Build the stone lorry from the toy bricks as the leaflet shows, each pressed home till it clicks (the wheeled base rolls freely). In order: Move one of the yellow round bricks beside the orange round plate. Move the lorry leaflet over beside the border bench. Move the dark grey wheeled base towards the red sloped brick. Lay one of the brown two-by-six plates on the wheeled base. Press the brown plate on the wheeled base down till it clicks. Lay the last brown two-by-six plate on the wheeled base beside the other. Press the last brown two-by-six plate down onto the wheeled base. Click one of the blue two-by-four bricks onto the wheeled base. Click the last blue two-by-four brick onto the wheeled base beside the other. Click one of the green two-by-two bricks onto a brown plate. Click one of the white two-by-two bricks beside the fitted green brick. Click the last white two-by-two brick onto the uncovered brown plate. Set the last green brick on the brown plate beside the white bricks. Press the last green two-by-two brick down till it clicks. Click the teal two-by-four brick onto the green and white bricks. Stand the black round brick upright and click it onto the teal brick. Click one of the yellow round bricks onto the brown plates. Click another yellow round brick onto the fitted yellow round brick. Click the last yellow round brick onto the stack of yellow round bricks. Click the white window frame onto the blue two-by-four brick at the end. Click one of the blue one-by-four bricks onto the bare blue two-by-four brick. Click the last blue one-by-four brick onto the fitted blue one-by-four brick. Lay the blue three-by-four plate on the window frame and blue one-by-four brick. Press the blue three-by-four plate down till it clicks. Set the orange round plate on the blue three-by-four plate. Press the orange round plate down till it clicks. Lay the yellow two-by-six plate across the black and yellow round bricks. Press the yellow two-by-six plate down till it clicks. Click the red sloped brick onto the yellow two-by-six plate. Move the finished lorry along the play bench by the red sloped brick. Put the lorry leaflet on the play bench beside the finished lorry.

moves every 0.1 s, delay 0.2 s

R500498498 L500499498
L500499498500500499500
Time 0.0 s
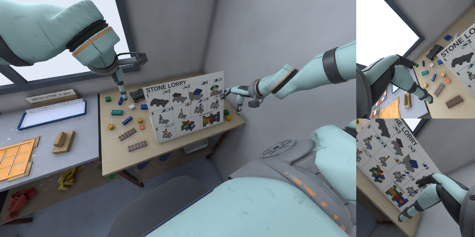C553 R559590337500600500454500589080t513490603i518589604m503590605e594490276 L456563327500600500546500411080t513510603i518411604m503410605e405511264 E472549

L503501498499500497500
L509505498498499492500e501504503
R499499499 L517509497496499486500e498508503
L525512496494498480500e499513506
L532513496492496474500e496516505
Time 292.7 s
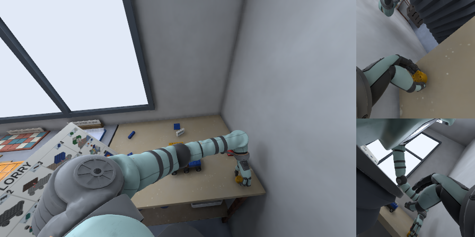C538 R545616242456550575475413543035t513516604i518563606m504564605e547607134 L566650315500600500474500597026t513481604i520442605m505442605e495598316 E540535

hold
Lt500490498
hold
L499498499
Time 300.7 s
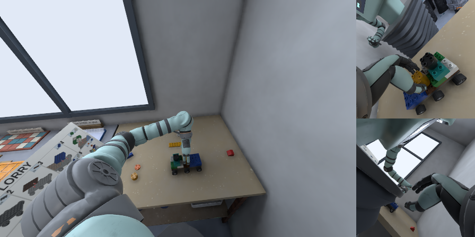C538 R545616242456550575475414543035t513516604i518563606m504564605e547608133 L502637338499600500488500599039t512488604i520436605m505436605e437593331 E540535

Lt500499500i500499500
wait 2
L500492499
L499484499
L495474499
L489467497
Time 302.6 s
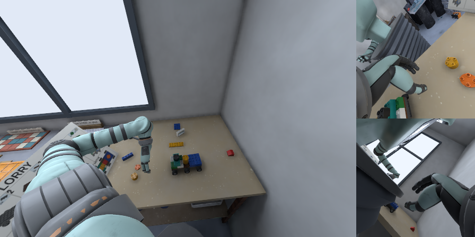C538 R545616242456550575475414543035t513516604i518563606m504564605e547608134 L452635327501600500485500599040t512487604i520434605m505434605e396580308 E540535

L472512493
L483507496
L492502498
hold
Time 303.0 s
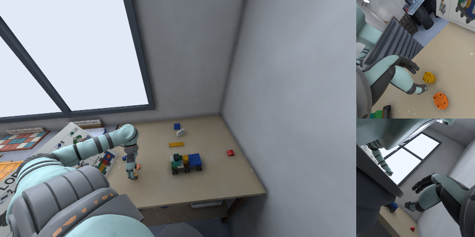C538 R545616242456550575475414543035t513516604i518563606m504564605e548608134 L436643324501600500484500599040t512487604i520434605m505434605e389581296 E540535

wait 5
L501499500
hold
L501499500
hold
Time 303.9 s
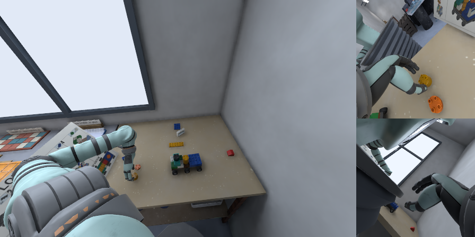C538 R545616242457550575475414543035t513516604i518563606m504564605e548608134 L434644324500600500484500599040t512487604i520434605m505434605e388581295 E540535

hold
L501502500
L502505500
L502509500
L502513500
L501511500
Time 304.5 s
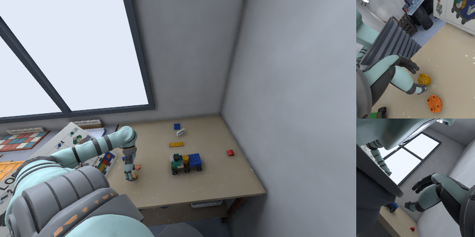C538 R545616242457550575475414543035t513516604i518563606m504564605e548608134 L434645324500600500484500599040t512487604i520434605m505434605e389582295 E540535

L501507500
hold
hold
Lt500497500i500502500m500502500
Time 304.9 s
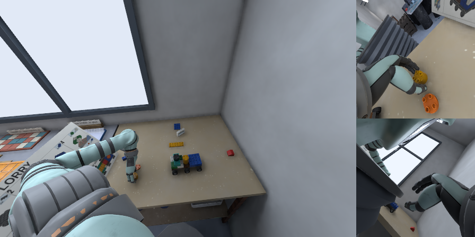C538 R545616242457550575475414543035t513516604i518563606m504564605e548608134 L435650324500600500484501599040t512487604i520434605m505434605e391586295 E540535

Lt500495500i500505500m500504500
Lm500504500
Lt500496500i500504500m500504500
L501499499t500496500i500504500m500504500
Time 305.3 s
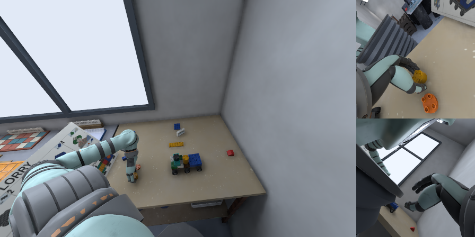C538 R545616242457550575475414543035t513516604i518563606m504564605e548608134 L435651324500600500484500599035t512484604i520437605m505437605e391586295 E540535

Li500504500m500504500
Lt500496500i500504500m500504500
Lt501500500i500499500m500499500
Lt501495499i499501500m500501500
Lt501490498i499503499m500503499
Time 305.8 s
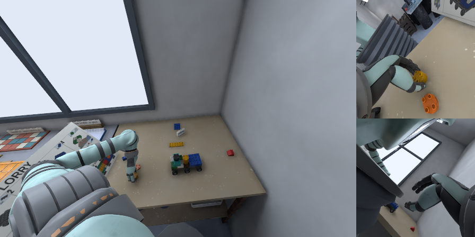C538 R545616242456550575475414543035t513516604i518563606m504564605e548608134 L435651324500600500484500599027t512482604i520441605m505441605e391586295 E540535

Lt501488497i499506499m500506498
hold
Lt500489498i499507499m500506498
hold
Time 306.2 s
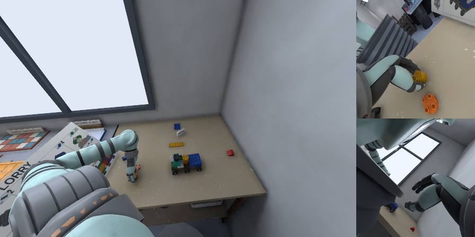C538 R545616242457550575475414543035t513516604i518563606m504564605e548608134 L435651324500600500484500599026t513480604i520441605m505441605e391586295 E540535

hold
L500493500
L501486500
L506476501500498500500e496486505
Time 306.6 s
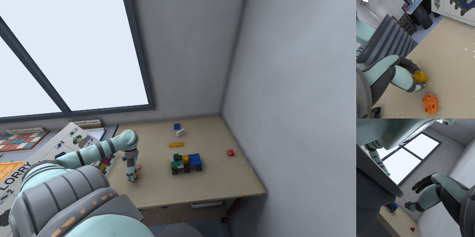C538 R545616242456550575475414543035t513516604i518563606m504564605e548608134 L435651324500600500484500599026t512480604i520442605m506442605e391586295 E540535

L514469503500494500500e497483509
L528470505500488500500e502488514
L540475508500483500500
L545479510500481500500
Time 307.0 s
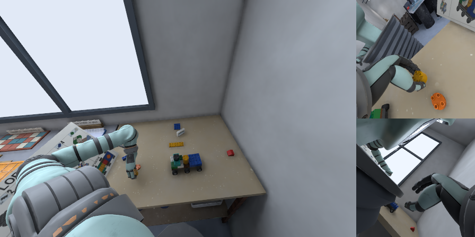C538 R545616242457550575475414543035t513516604i518563606m504564605e548608134 L437641325500600500480500598026t512480604i520442605m506442605e389580297 E540535

L547480510500480500500
L547481510500479499500
L548482510500479499500
L548484510500479499500e519512517
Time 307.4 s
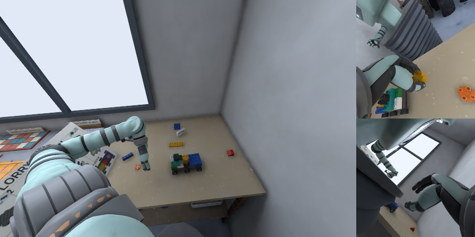C538 R545616242457550575475414543035t513516604i518563606m504564605e547608134 L456632328499600500454499589026t512480604i520442605m506442605e393579305 E540535

L549485511500479499500
L549487511500479499500
L549489510501479499500
L548490510501479498500
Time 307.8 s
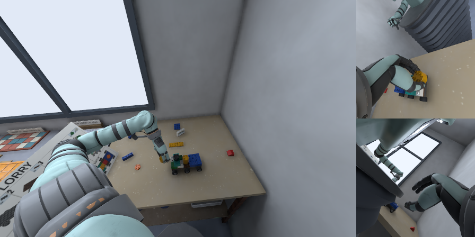C538 R545616242457550575475414543035t513516604i518563606m504564605e547608134 L477625333499600500429500570025t512480604i520442605m506442605e402583314 E540535

L545492509501480498500
L533503506500486499500
L519514503500492499500e514519499
L509516501501496499500
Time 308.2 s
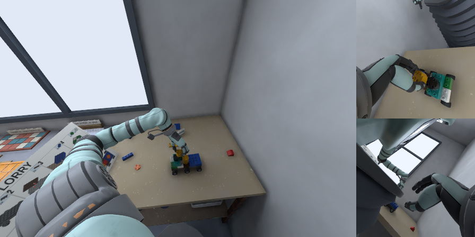C538 R545616242457550575475414543035t513516604i518563606m504564605e547608134 L497622337500600500411500545025t512480604i520442605m506442605e412586321 E540535

L503513500
L500507500
hold
hold
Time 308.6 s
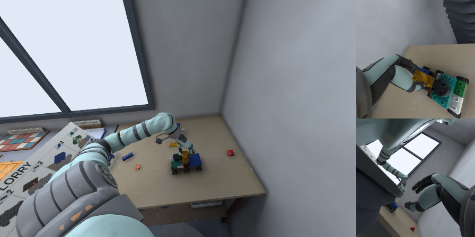C538 R545616242456550575475414543035t513516604i518563606m504564605e547608134 L502628338500600500408500538025t512480604i520442605m506442605e416592321 E540535

hold
hold
L500499499498499501500
L500500498497498501500
L500501499
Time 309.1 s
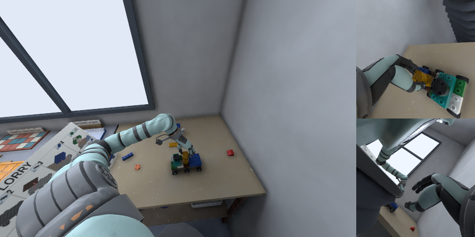C538 R545616242456550575475414543035t513516604i518563606m504564605e547608134 L502629338500600500408500538025t512480604i520442605m506442605e416593320 E540535

L500503499
L500503499
L500502499
hold
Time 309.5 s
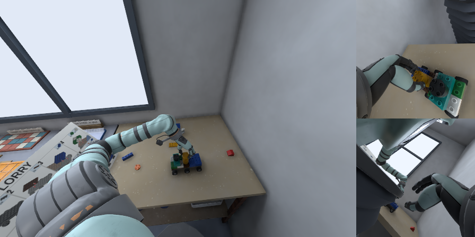C538 R545616242456550575475414543035t513516604i518563606m504564605e547608134 L502630338500600497407501537025t512480604i520442605m506442605e416593320 E540535

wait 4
Lt502481494i499509497m499509497
L499500500t503472490i499514496m499513496
L499503500
L500506500t503472489i498515495m500514495
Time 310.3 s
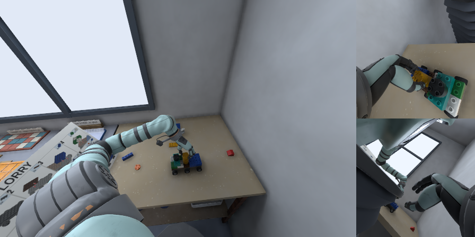C538 R545616242456550575475414543035t513516604i518563606m504564605e547608134 L502631338500600498407501537025t512480604i520442605m505442605e417594320 E540535

L500508499
L500509500
hold
L499507500
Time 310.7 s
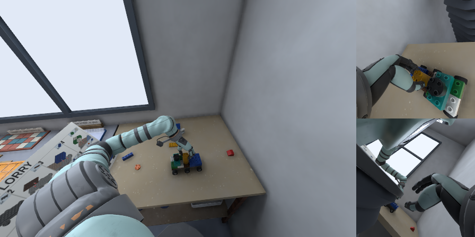C538 R545616242456550575475413543035t513516604i518563606m504564605e547608134 L502632339500600498407501537024t512479604i520443605m505443605e417595320 E540535

hold
hold
hold
L500503500t502485496i499507498m500507498
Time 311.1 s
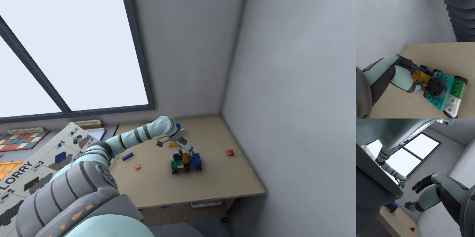C538 R545616242456550575475413543035t513516604i518563606m504564605e547608134 L502632339500600498407501537024t512479604i520443605m505443604e417595320 E540535

L500499499500500500500t500499500i500501500m500501500
Lt500501500i500499500m500499500
Lt500501500i500498500m500498500
Lt500501500i500498500m500498500
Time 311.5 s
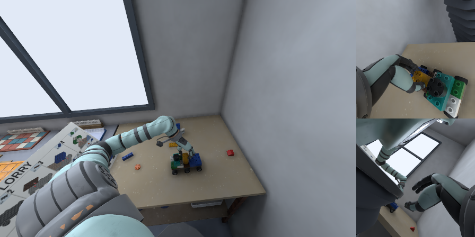C538 R545616242456550575475414543035t513516604i518563606m504564605e547608134 L502632338500600498407501537026t512481604i520442605m505442605e416594320 E540535

Lt500502500i500497500m500497500
Lt500507500i500493500m500493500
Lt501506500i500494500
Lt501504500
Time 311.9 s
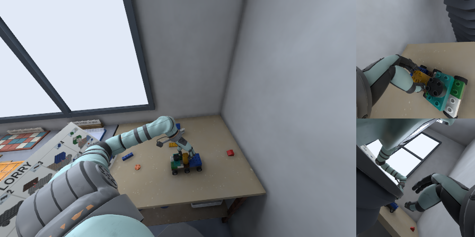C538 R545616242456550575475414543035t513516604i518563606m504564605e547608134 L502632338500600498407501537031t512483604i520439605m505439605e416594319 E540535

L500497500t501501500
L500492499
L500487499m500500501
L500485500
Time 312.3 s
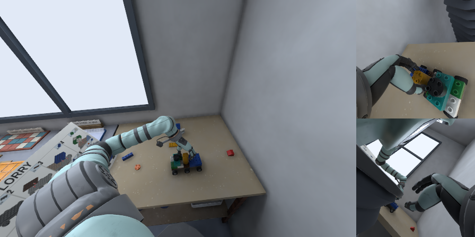C538 R545616242456550575475414543035t513516604i518563606m504564605e547608134 L502632338500600498407501537041t513488604i520434605m506434605e416594319 E540535

L500485500
L500490499
hold
Li500500501
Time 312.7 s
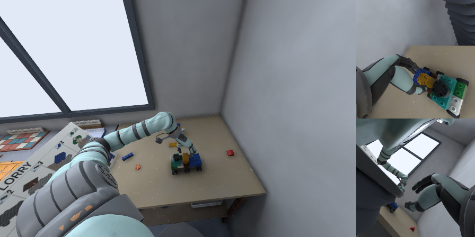C538 R545616242456550575475414543035t513516604i518563606m504564605e547608134 L502626338500600498407501537041t513488604i520434605m506434606e416591321 E540535

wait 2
Lt500502501i499497501m500504498
Lt500509501i497489501m499517489
Lt500516500i495482499m499528473
Lt500519499i494483498m500523465
Lt500515498i495488497m501513472
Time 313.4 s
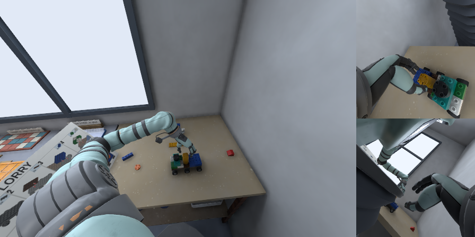C538 R545616242456550575475414543035t513516604i518563606m504564605e547608134 L502626338500600498407501537042t513489605i520432606m505436604e416590322 E540535

Lm501503483
hold
Lm500500496
L500498499
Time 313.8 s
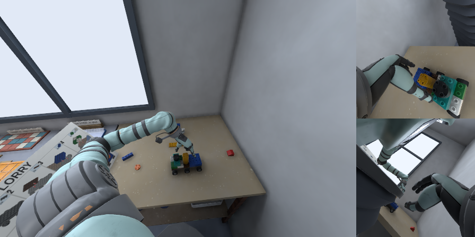C538 R545616242456550575475414543035t513516604i518563606m504564605e547608134 L502626338500600498407501537059t513510603i513414605m505464566e416591322 E540535

L500493500e501500501
L500489503500498500500t500497501i500503500
L498494516500491500500t500495501
L497500531500485500500i500502500
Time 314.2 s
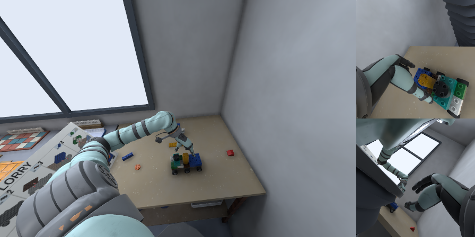C538 R545616242456550575475414543035t513516604i518563606m504564605e547608134 L502625338500600498407501537059t513511603i513415605m505464563e416590322 E540535

L496504540501480500500t500495501
L495507546501477500500t500494502i499500500
L495510548501476500500t500498500i500495498
L496511547501475501500t500495501i500498500
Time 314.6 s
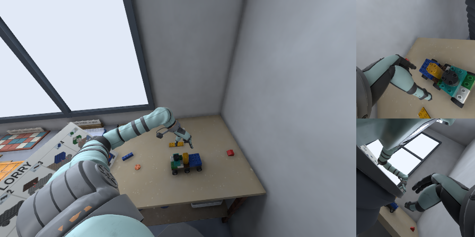C538 R545616242456550575475414543035t513516604i518563606m504564605e547608134 L501624348500600498402501521051t513506604i513421607m505464563e416590322 E540535

L496512546502476501500t500488501i500508501m500500498e513509502
L495514546502476500500t501480501i501518502m500500497
L495516546502476500500t501481500i501517501
L496517544501477501500t500511498i500489497m500500502
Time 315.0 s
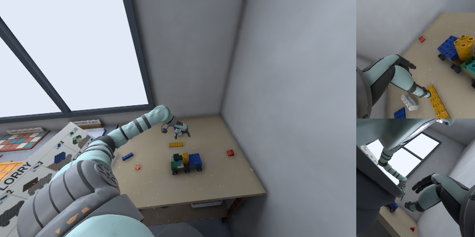C538 R545616242457550575475414543035t513516604i518563606m504564605e547607133 L499630371500600498402500481044t513499606i513422607m505464562e420592324 E540535

L496516540501479501500t499512499i499487498m500500502
L497514535502482501500t499503498i499499497m500500502
L498510525502487500500t500500499i500502499
L498505514502492500500t500505499i500496499
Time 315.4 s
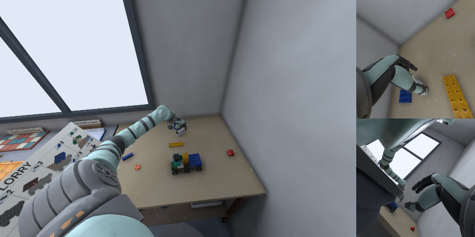C538 R545616242457550575475414543035t513516604i518563606m504564605e547608133 L497638391500600498414499449038t513495606i513424607m505464562e429595326 E540535

L499501506t500511500i500489500
hold
hold
hold
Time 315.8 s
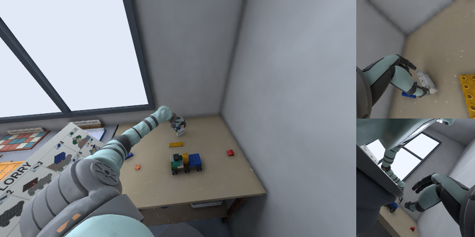C538 R545616242456550575475414543035t513516604i518563606m504564605e547608133 L496641398500600499421500438040t513497605i513424606m505464562e433596327 E540535

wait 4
L499497499500499500500
hold
L499498499500500500500
L500498498
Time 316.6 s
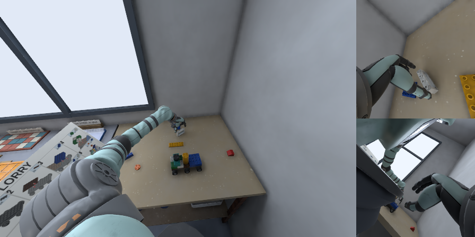C538 R545616242456550575475414543035t513516604i518563606m504564605e547608133 L496641399500600500422500438050t513504605i512418606m505464562e433596327 E540535

hold
L500499499
L499502499
L499507498
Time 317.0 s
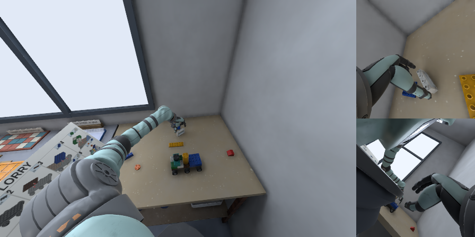C538 R545616242456550575475414543035t513516604i518563606m504564605e547608133 L496641398500600500422500438050t513504605i512418606m505464562e433596327 E540535

L499512498
L499511498
L500508499
L500504499
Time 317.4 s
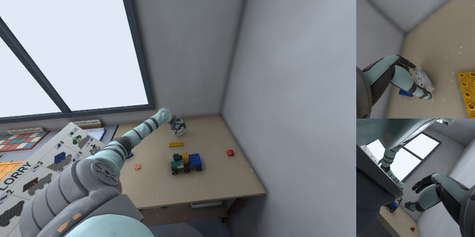C538 R545616242456550575475414543035t513516604i518563606m504564605e547608133 L496646398500600500422500438050t513504605i512418606m505464562e434597327 E540535

hold
L500499499
Lt500499500i500501500
Lt500497500i500503500
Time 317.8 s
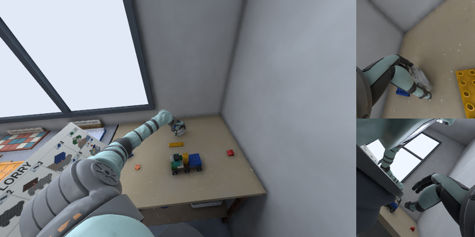C538 R545616242456550575475414543035t513516604i518563606m504564605e547608133 L496648398500600500422500438050t513504605i512418606m505464562e434598326 E540535

hold
Lt500497499i500503499
Lt500497500i500503500
Lt500497500i500503500
Lt500495500i500505500
Lt500496500i500504500
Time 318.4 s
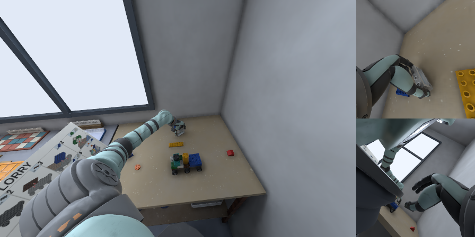C538 R545616242456550575475414543035t513516604i518563606m504564605e547608133 L496648398500600500422500438043t513499605i513423605m505464562e435598326 E540535

Lt500499500i500501500
Lt500495501i500505501m500500499
Lt500489500i501510500m500500497
Lt501488500i501512500
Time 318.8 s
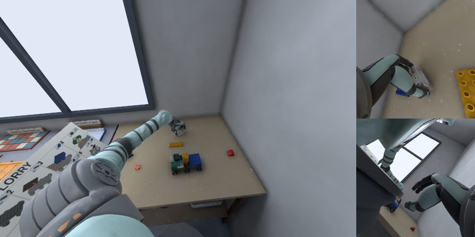C538 R545616242456550575475414543035t513516604i518563606m504564605e547608133 L496648398500600500422500438041t513498605i513424605m505464562e435598326 E540535

Lm500500497
Lt500488500i500512500m500500497
hold
Lm500500497
hold
L500496499
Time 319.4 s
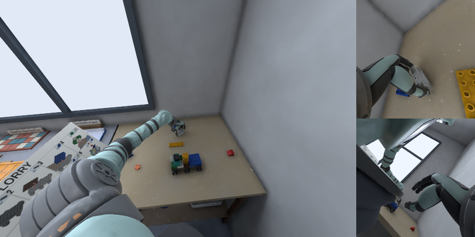C538 R545616242456550575475414543035t513516604i518563606m504564605e547608133 L496648398500600500422500438039t513497605i512426605m505463557e435598326 E540535

L500491499i501512500m500500498
L500484499
L500471498
L500459496500502500500m500499499
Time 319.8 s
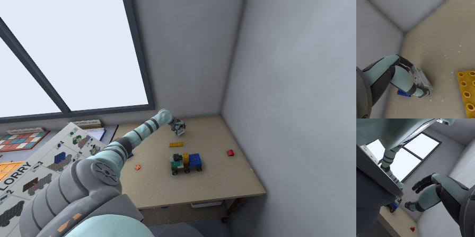C538 R545616242456550575475414543035t513516604i518563606m504564605e547608133 L496647398500600500422500438039t513497605i512426605m505463555e434598326 E540535

L500455485500506500500
L502458471500510500500
L503469459499515500500
L504481450499518500500e478496491
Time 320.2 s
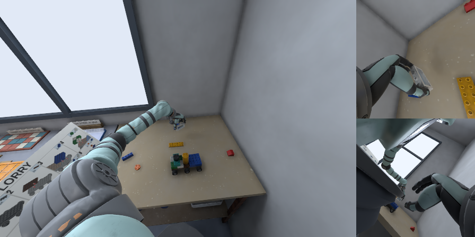C539 R545616242456550575475414543035t513516604i518563606m504564605e547608133 L496632395500600500419500441040t513497605i512426606m505463553e429592328 E540535

L504487446499520500500e479499489
L505489445499520500500
L505492445499520500500
L504494445499521500500
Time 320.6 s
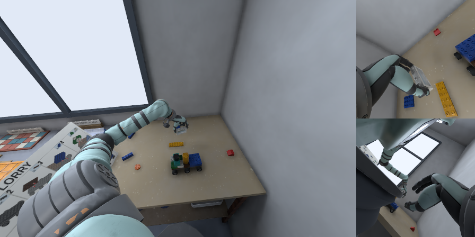C539 R545616242456550575475414543035t513516604i518563606m504564605e547607133 L498621373500600501406500467040t513497605i512426606m505463553e419589325 E540535

L505496444499521500500
L505498444498521500500e492502492
L505500445498521500500e495505493
L505502446499520500500e497505494
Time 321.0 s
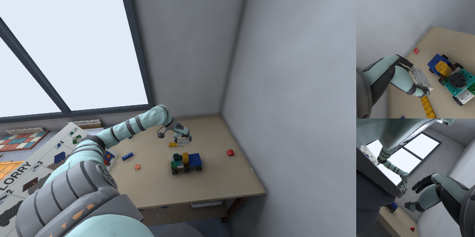C539 R545616242456550575475414543035t513516604i518563606m504564605e547607133 L500619349500600501400500497040t513497605i512426606m505463553e412587321 E540535

L504507449499519500500e499508494
L504511454499517500500
L503517465499513500500
L502522476499509500500
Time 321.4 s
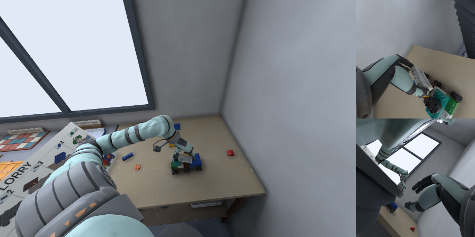C538 R545616242456550575475414543035t513516604i518563606m504564605e547608134 L502622326500600501403499525040t513497605i512426606m505463553e411590318 E540535

L502526486499505500500
L501528494
L500529498500501500500e502519484
L500528499e503519484
